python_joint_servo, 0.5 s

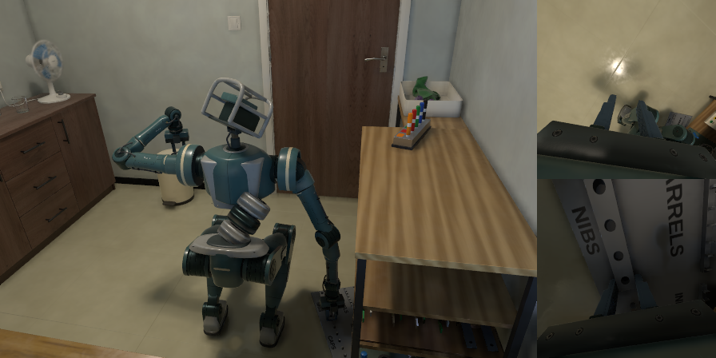R joints -15 30 -44 38 -121 11 -28, 41 -396 22, 0 0 -100, 33 -94 0, 30. L joints 74 89 -41 126 -74 114 60, 301 381 737, 8 3 -100, 34 -94 0, 36. Torso joints 22. Base. Camera -1356 -453 1486, 87 20 -45, 20 -98 -5
right.servo_j([-0.257, 0.523, -0.770, 0.657, -2.104, 0.194, -0.481])
right.gripper.move(0.030)
left.servo_j([1.288, 1.551, -0.718, 2.196, -1.297, 1.982, 1.040])
left.gripper.move(0.036)
torso.move(0.022)
base.move(0.000, 0.000, 0.000)

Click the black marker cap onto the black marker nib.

right.servo_j([-0.257, 0.521, -0.772, 0.656, -2.098, 0.194, -0.482])
right.gripper.move(0.000)
left.servo_j([1.288, 1.552, -0.718, 2.196, -1.298, 1.981, 1.040])
base.move(0.001, 0.025, 0.000)
